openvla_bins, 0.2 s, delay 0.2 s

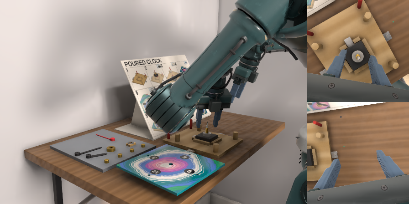R 304 -20 1079, -25 88 40, 54 -21 81, 76. L 176 70 949, -5 83 56, 99 -3 12, 47. Base. Camera 354, 0 -97 -23

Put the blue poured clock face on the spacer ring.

106 142 97 128 86 115 176 105 137 96 124 152 134 176 128 128 128
